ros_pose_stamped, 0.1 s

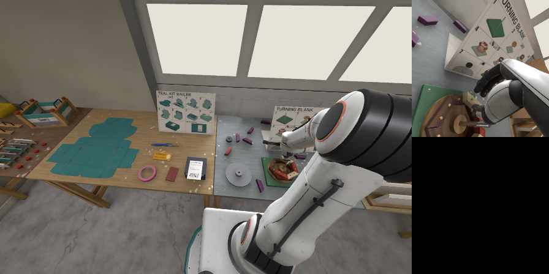R 511 -276 103, -10 -27 -96, 88 -46 4, 29, tips 21 42 176, 34 91 177, 9 92 177, -14 61 80, -31 59 73. Base. Camera 19 162 799, 65 6 -76, 9 -100 0
pose: {position: {x: 0.5113, y: -0.2756, z: 0.1027}, orientation: {x: 0.848, y: 0.509, z: -0.115, w: 0.090}}
gripper: {position: 0.0289}
thumb: {thumb_x: 0.0207, thumb_y: 0.0416, thumb_z: 0.1762}
index: {index_x: 0.0336, index_y: 0.0915, index_z: 0.1774}
middle: {middle_x: 0.0093, middle_y: 0.0920, middle_z: 0.1775}
ring: {ring_x: -0.0141, ring_y: 0.0611, ring_z: 0.0801}
little: {little_x: -0.0313, little_y: 0.0589, little_z: 0.0727}
base: {forward: 0.0000, left: 0.0000, turn_left: 0.000}

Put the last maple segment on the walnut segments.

pose: {position: {x: 0.5100, y: -0.2757, z: 0.1290}, orientation: {x: 0.848, y: 0.510, z: -0.113, w: 0.086}}
gripper: {position: 0.0322}
thumb: {thumb_x: 0.0207, thumb_y: 0.0396, thumb_z: 0.1762}
index: {index_x: 0.0336, index_y: 0.0935, index_z: 0.1774}
middle: {middle_x: 0.0093, middle_y: 0.0932, middle_z: 0.1774}
ring: {ring_x: -0.0141, ring_y: 0.0591, ring_z: 0.0851}
little: {little_x: -0.0313, little_y: 0.0579, little_z: 0.0787}
